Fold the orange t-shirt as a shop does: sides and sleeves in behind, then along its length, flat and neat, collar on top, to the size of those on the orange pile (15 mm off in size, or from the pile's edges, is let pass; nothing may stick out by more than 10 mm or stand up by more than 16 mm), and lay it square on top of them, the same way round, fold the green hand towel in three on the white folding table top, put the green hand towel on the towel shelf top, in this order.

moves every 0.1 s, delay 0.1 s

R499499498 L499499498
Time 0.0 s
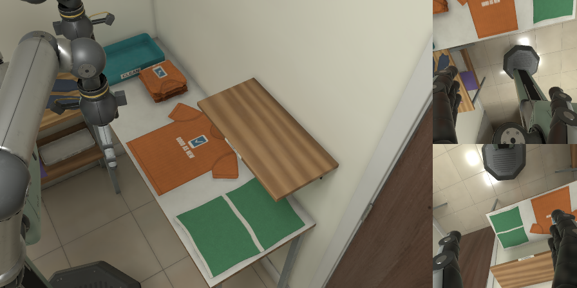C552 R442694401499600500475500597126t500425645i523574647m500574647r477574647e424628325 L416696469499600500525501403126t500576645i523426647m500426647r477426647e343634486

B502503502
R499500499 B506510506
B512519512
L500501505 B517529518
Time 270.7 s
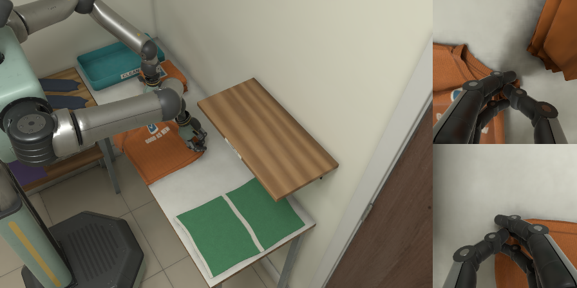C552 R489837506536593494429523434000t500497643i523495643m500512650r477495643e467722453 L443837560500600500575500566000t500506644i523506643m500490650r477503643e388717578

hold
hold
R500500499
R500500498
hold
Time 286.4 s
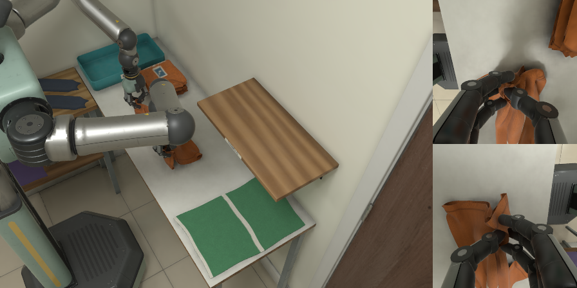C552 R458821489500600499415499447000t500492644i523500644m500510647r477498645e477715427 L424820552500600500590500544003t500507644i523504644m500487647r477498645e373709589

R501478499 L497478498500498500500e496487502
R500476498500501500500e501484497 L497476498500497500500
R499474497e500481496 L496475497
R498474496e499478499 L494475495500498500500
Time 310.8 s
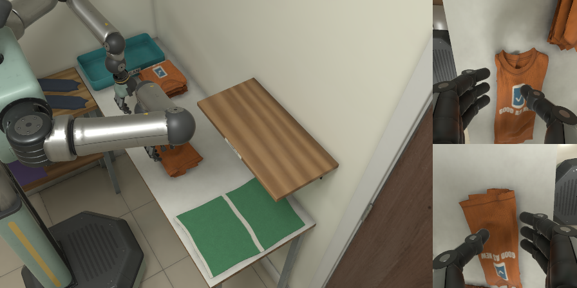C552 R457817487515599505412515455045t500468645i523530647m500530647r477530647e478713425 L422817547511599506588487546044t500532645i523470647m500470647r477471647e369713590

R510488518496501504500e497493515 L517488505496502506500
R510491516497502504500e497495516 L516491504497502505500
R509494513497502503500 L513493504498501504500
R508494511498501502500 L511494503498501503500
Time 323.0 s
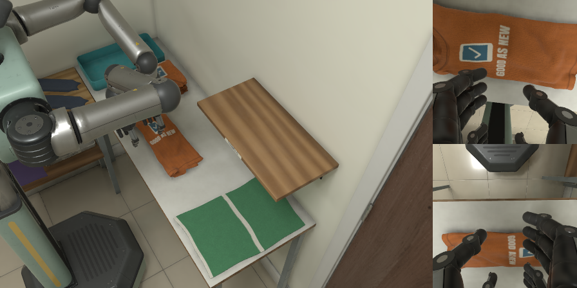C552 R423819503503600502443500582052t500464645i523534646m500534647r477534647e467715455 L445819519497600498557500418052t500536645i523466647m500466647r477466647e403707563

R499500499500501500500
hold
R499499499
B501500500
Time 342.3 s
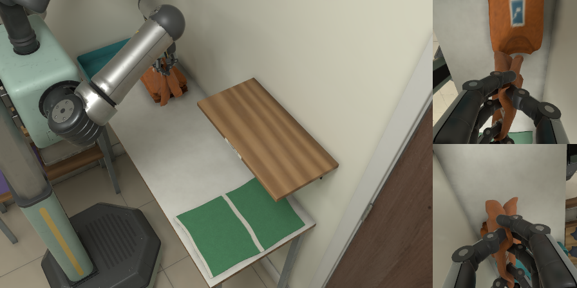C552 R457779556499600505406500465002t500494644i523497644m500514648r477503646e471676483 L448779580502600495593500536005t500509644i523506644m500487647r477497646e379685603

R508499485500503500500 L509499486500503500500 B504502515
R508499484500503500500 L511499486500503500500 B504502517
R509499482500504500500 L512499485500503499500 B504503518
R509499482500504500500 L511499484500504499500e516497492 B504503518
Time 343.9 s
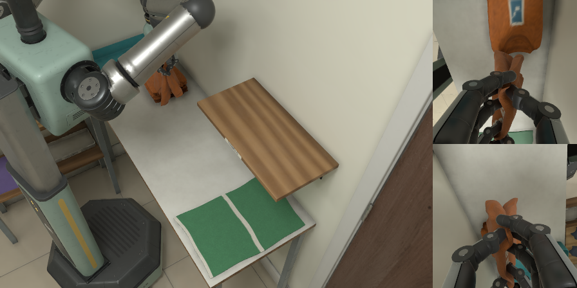C552 R458779555498600505406500465002t500494644i523497644m500514648r477503646e491672493 L449779579502600495593500536005t500509644i523506644m500487647r477497646e379683601

R511499477500505500500 L515499479500505500500 B506503525
R512500477500505500500 L516499478500505500500 B506503525
R512500478500505500500 L516499479500504499500 B506503525
R512499478500505500500 L515499479500504499500 B506503524
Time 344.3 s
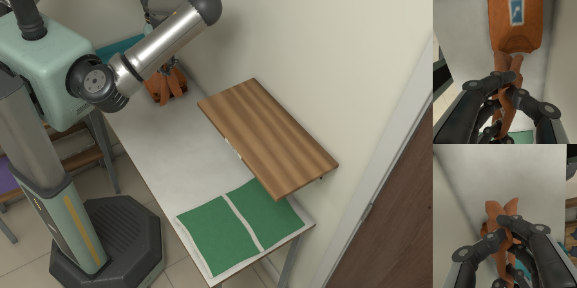C552 R458780555498600505406500465002t500494644i523497644m500514648r477503646e496673496 L449779579502600495593500536005t500509644i523506644m500487647r477497646e379683599

R511499478500505500500e511498480 L515499480500505500500 B506504524
R510499478500505500500 L515499481500505500500 B505504523
R509499479500505500500 L514499480500505499500 B505503523
R510499479500504500500 L513499481500504499500 B505503523
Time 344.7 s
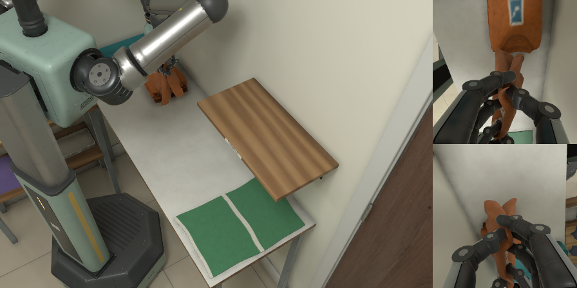C552 R458779555498600505406500465002t500494644i523497644m500514648r477503646e500672499 L449779579502600495593500536005t500509644i523506644m500487647r477497646e378683598

R510499479500504500500 L514499481500504500500 B506503522
R510500481499504500500 L514499482500504500500 B506503522
R509500482499504499500 L513499483500504500500 B505503521
R508499482500504499500 L511499484500504500500 B504503520
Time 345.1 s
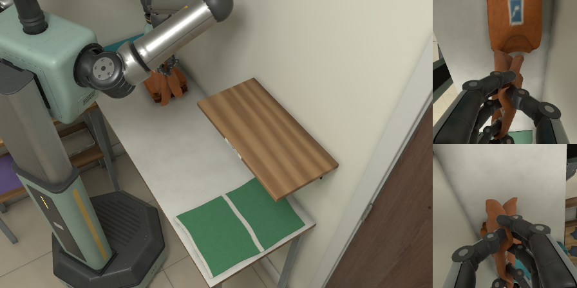C552 R459780556498600505406500465002t500494644i523497644m500514648r477503646e504673502 L449779580502600495593500536005t500509644i523506644m500487647r477497646e378684596

R507499482500504500500 L510499484500504499500 B504502519
R507499483500504500500e507501484 L510499484500504499500e513498490 B505502518
R508499484500503500500e506500485 L510499485500503500500 B504502517
R507499486500503500500 L510499487500503500500 B504503516
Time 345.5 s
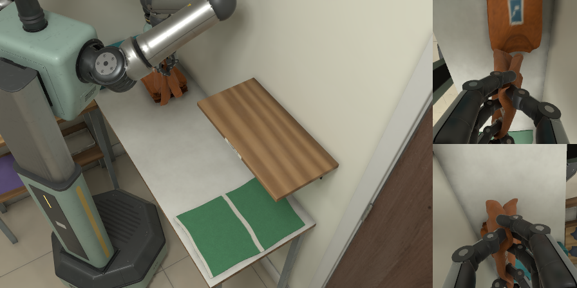C552 R458779555498600505406500465002t500494644i523497644m500514648r477503646e506674505 L449779579502600495593500536005t500509644i523506644m500487647r477497646e377684594

R506500487500503500500 L508499488500503500500 B504502515
R505499488500503499500 L507499489500503499500 B504502513
R504499488500503500500 L507499490500502499500 B503502513
R504499489500502500500 L506499490500502500500 B502502511
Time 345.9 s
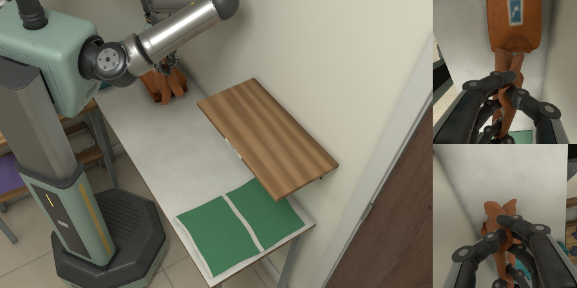C552 R459779556499600505406500465002t500494644i523497644m500514648r477503646e508675507 L449779580502600495593500536005t500509644i523506644m500487647r477497646e377683593

R503499490500502500500 L505499491500502500500 B502501510
R503499491 L504499492500502500500 B502501509
R503499493500501500500 L504499493 B502501508
R502499495500501499500 L503499495500501500500 B502501506
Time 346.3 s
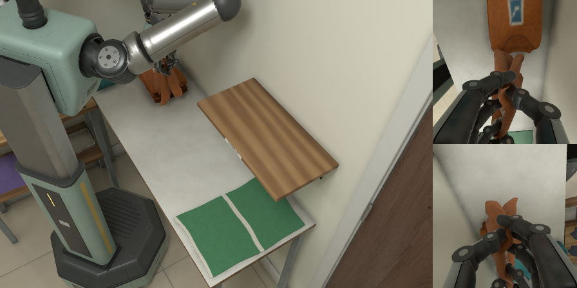C552 R458779555498600505406500465002t500494644i523497644m500514648r477503646e510676507 L449779579502600495593500536005t500509644i523506644m500487647r477497646e377684592

R501499496500501499500 L501499496 B501500505
R500499497500501500500 L500499497 B501500503
R499499497 B500500502
L499499498
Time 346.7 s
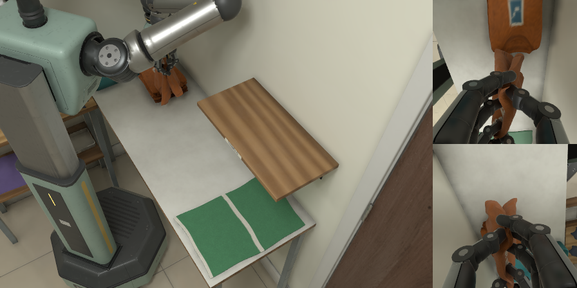C552 R459779556498600505406500465002t500494644i523497644m500514648r477503646e510676508 L449779580502600495593500536005t500509644i523506644m500487647r477497646e377684591

hold
hold
hold
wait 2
R500499500500497499500 L498499498500497499500
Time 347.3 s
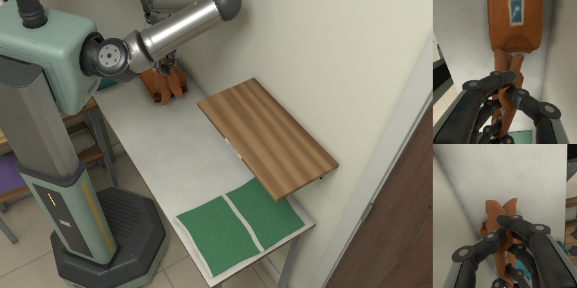C552 R458779556498600505406500465002t500494644i523497644m500514648r477503646e510676508 L449779580502600495593500536005t500509644i523506644m500487647r477497646e377684591

R501499501500495499500 L497499498500495499500
R502499501500494499500 L496499498500494499500
R502499501500492499500 L496499498500492499500
R503499502501492498500 L496499497500491499500
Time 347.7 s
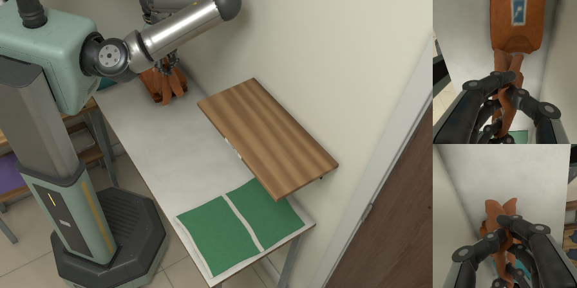C552 R459779556499600505408501460002t500494644i523497644m500514648r477503646e510677508 L448779579503600495591499541005t500509644i523506644m500487647r477497646e375684592

R503499502501492498500 L496499497500491498500
R503499502500491498500 L495500497501491498500
R503499503500490498500 L495500497501491499500
R503500503500489498500 L496500496500490499500
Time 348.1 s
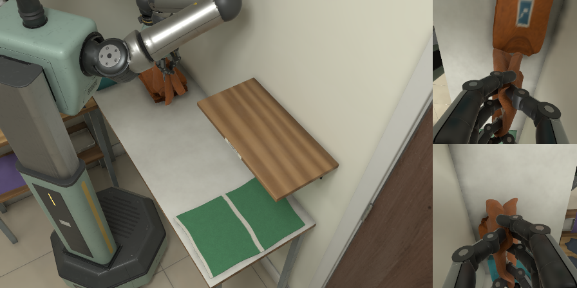C552 R461780557500600505414503449002t500494644i523497644m500514648r477503646e510677508 L448779578506600496585497553005t500509644i523506644m500487647r477497646e373685595

R504500503500489498500 L496500496500489498500
R504500503500489498500 L496500496500489498500r500506498
R504499503501489498500 L496499497500488498500
R504499503501488498500e499498500 L497500496500488498500
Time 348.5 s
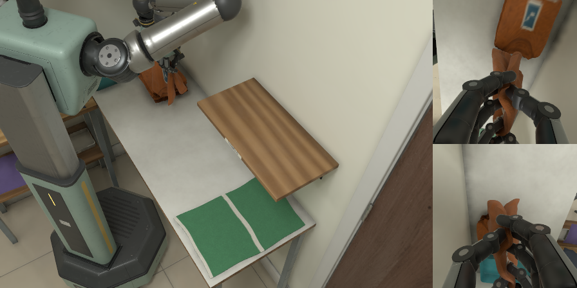C552 R464780559502600505425505434002t500494644i523497644m500514648r477503646e510677509 L446780577509600498575495566005t500509644i523506643m500487647r477497646e371687596

R504500504500488498500e499496501 L497500495500488498500
R504500504500487498500 L497500495500488498500
R503500504501487498500 L498501496500487498500
R504500503501487497500 L498501497501487498500
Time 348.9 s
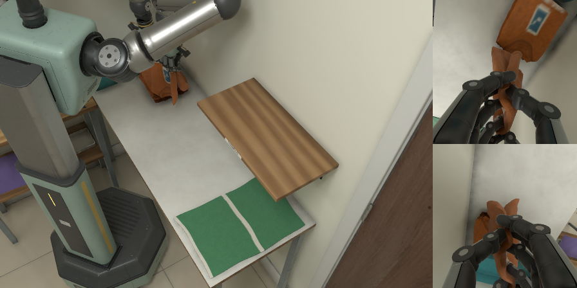C552 R466780561504600506439507421002t500494644i523497644m500514648r477502646e510676509 L446780575512599500561493579005t500509644i523506643m500487647r477498646e369689598

R504501503500487497500e502506502 L498500496501487498500e501496499
R504501504500487498500e504511501 L499500495500487498500e501491497
R504500504500487498500e503509501 L500501496500486498500e502495498
R504501504500487497500e500503503 L500501496499487498500e501502500
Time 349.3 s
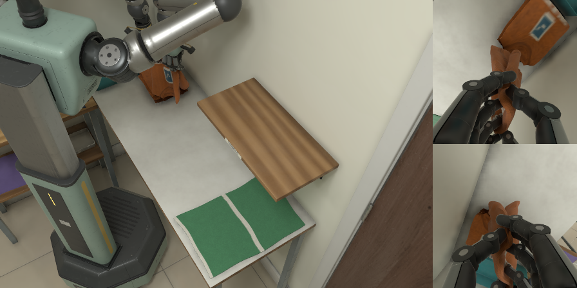C552 R468781563505600508454509412002t500494644i523497644m500514648r477502645e511678509 L445781574514599503546491588005t500509644i523506643m500487647r477498646e369688598

R504501505499486497500 L500502495499487497500
R503501505499486497500 L500502495499486497500
R503502505499487498500 L501502494499486498500
R504503505499487498500 L502502493499487498500
